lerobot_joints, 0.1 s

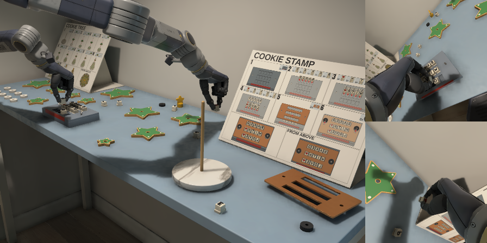R joints 38 71 -99 51 46 -43 32, 676 -346 88, -1 -26 -97, 100 -3 0, 2, tips 16 36 124, 15 62 125, 6 45 63, -10 42 56, -22 42 51. L joints 52 35 -114 116 -2 -91 68, 361 83 84, -6 9 -99, -100 -1 6, 3, tips 15 -34 124, 17 -59 126, 7 -45 63, -10 -43 56, -22 -42 51. Torso joints 699. Base. Camera -246 -1144 473, 65 67 -34, 72 -70 0
{"right_j1.pos": 38.1, "right_j2.pos": 71.1, "right_j3.pos": -98.9, "right_j4.pos": 51.2, "right_j5.pos": 46.2, "right_j6.pos": -43.3, "right_j7.pos": 31.9, "right_grip.pos": 2, "right_thumb_x.pos": 15.5, "right_thumb_y.pos": 36.1, "right_thumb_z.pos": 123.8, "right_index_x.pos": 15.4, "right_index_y.pos": 61.5, "right_index_z.pos": 124.9, "right_middle_x.pos": 6.4, "right_middle_y.pos": 44.8, "right_middle_z.pos": 62.5, "right_ring_x.pos": -9.8, "right_ring_y.pos": 42.1, "right_ring_z.pos": 56.1, "right_little_x.pos": -22.0, "right_little_y.pos": 41.7, "right_little_z.pos": 50.6, "left_j1.pos": 51.6, "left_j2.pos": 35.4, "left_j3.pos": -114.4, "left_j4.pos": 115.8, "left_j5.pos": -1.5, "left_j6.pos": -91.3, "left_j7.pos": 68.5, "left_grip.pos": 4, "left_thumb_x.pos": 14.9, "left_thumb_y.pos": -33.7, "left_thumb_z.pos": 124.3, "left_index_x.pos": 16.6, "left_index_y.pos": -59.0, "left_index_z.pos": 125.8, "left_middle_x.pos": 6.5, "left_middle_y.pos": -45.3, "left_middle_z.pos": 62.8, "left_ring_x.pos": -9.7, "left_ring_y.pos": -43.1, "left_ring_z.pos": 55.6, "left_little_x.pos": -21.8, "left_little_y.pos": -41.7, "left_little_z.pos": 50.9, "t1.pos": 699.3, "forward.pos": 0.0, "left.pos": 0.0, "turn_left.pos": 0.0}

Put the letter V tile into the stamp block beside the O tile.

{"right_j1.pos": 38.1, "right_j2.pos": 71.1, "right_j3.pos": -98.9, "right_j4.pos": 51.1, "right_j5.pos": 46.3, "right_j6.pos": -43.2, "right_j7.pos": 31.9, "right_grip.pos": 0, "right_thumb_x.pos": 17.2, "right_thumb_y.pos": 51.5, "right_thumb_z.pos": 118.2, "right_index_x.pos": 18.5, "right_index_y.pos": 46.1, "right_index_z.pos": 119.8, "right_middle_x.pos": 6.4, "right_middle_y.pos": 44.8, "right_middle_z.pos": 62.5, "right_ring_x.pos": -9.9, "right_ring_y.pos": 42.2, "right_ring_z.pos": 55.9, "right_little_x.pos": -21.6, "right_little_y.pos": 41.8, "right_little_z.pos": 50.5, "left_j1.pos": 56.0, "left_j2.pos": 37.3, "left_j3.pos": -118.6, "left_j4.pos": 115.4, "left_j5.pos": -0.8, "left_j6.pos": -88.2, "left_j7.pos": 69.0, "left_grip.pos": 0, "left_thumb_x.pos": 16.7, "left_thumb_y.pos": -51.6, "left_thumb_z.pos": 118.3, "left_index_x.pos": 18.9, "left_index_y.pos": -41.7, "left_index_z.pos": 119.4, "left_middle_x.pos": 6.5, "left_middle_y.pos": -45.3, "left_middle_z.pos": 62.6, "left_ring_x.pos": -9.8, "left_ring_y.pos": -43.3, "left_ring_z.pos": 55.4, "left_little_x.pos": -21.4, "left_little_y.pos": -41.3, "left_little_z.pos": 51.0, "t1.pos": 699.3, "forward.pos": 0.0, "left.pos": 0.3, "turn_left.pos": 0.0}
